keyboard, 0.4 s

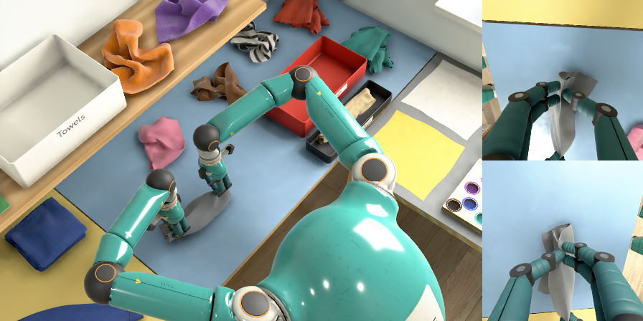R -130 1529 967, 4 100 -3, 76 -5 -65, 0, tips 0 -6 143, 12 7 145, -12 6 145. L -244 1528 834, 2 100 -2, -76 3 65, 1, tips 0 8 144, 12 -11 146, -12 -10 145. Base. Camera 1614, -3 82 57, 100 4 0

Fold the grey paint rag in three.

R> a5 r40 w6 j1 L> a8 r40 w7 x1
